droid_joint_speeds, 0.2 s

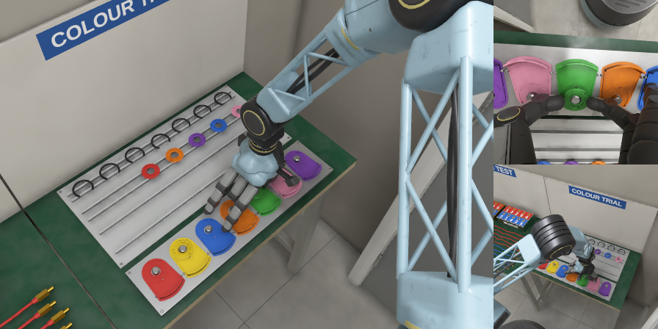R joints 41 54 23 109 -41 26 -87, 625 -234 8, 0 3 -100, -14 99 3, 35, tips 0 -31 158, 30 119 162, 0 28 160, -30 119 162. Torso joints 598. Camera 186 172 951, 44 -38 -81, -58 -81 6

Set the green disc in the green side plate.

[0.00, 0.00, 0.00, 0.00, 0.00, 0.00, 0.00, 0.78, 0.000, 0.000, 0.000, 0.000, 0.000, 0.000, 0.000, 0.000, 0.000, 0.000, 0.000, 0.000, 0.000]
